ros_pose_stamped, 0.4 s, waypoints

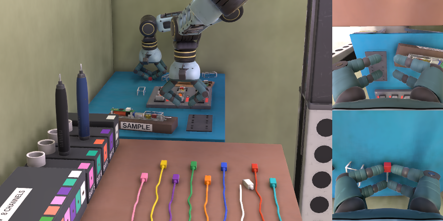R 464 -397 -1, -2 -21 -98, 100 -9 0, 10, tips 19 -13 109, 19 13 109, -19 6 109, -19 -8 109. L 302 206 74, 0 0 -100, 100 -3 0, 20, tips 18 18 109, 19 -19 109, -19 -18 109, -19 18 109. Base. Camera 222 1682 526, 8 -95 -30, -100 -9 0
right_pose: {position: {x: 0.4643, y: -0.3970, z: -0.0006}, orientation: {x: 0.733, y: 0.673, z: -0.077, w: 0.070}}
right_gripper: {position: 0.0097}
right_thumb: {thumb_x: 0.0188, thumb_y: -0.0130, thumb_z: 0.1085}
right_index: {index_x: 0.0186, index_y: 0.0129, index_z: 0.1089}
right_middle: {middle_x: -0.0186, middle_y: 0.0058, middle_z: 0.1089}
right_ring: {ring_x: -0.0186, ring_y: -0.0076, ring_z: 0.1090}
left_pose: {position: {x: 0.3020, y: 0.2063, z: 0.0739}, orientation: {x: -0.718, y: -0.696, z: 0.002, w: 0.000}}
left_gripper: {position: 0.0205}
left_thumb: {thumb_x: 0.0185, thumb_y: 0.0181, thumb_z: 0.1088}
left_index: {index_x: 0.0186, index_y: -0.0186, index_z: 0.1093}
left_middle: {middle_x: -0.0186, middle_y: -0.0178, middle_z: 0.1090}
left_ring: {ring_x: -0.0186, ring_y: 0.0181, ring_z: 0.1091}
base: {forward: 0.0000, left: 0.0000, turn_left: 0.000}

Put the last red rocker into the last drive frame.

right_pose: {position: {x: 0.4620, y: -0.3942, z: 0.0049}, orientation: {x: 0.733, y: 0.673, z: -0.077, w: 0.070}}
right_gripper: {position: 0.0000}
right_thumb: {thumb_x: 0.0188, thumb_y: -0.0086, thumb_z: 0.1060}
right_index: {index_x: 0.0186, index_y: 0.0072, index_z: 0.1054}
right_middle: {middle_x: -0.0186, middle_y: 0.0010, middle_z: 0.1046}
right_ring: {ring_x: -0.0186, ring_y: -0.0025, ring_z: 0.1047}
left_gripper: {position: 0.0202}
left_thumb: {thumb_x: 0.0185, thumb_y: 0.0187, thumb_z: 0.1089}
left_index: {index_x: 0.0186, index_y: -0.0184, index_z: 0.1092}
left_middle: {middle_x: -0.0186, middle_y: -0.0175, middle_z: 0.1092}
left_ring: {ring_x: -0.0186, ring_y: 0.0177, ring_z: 0.1089}
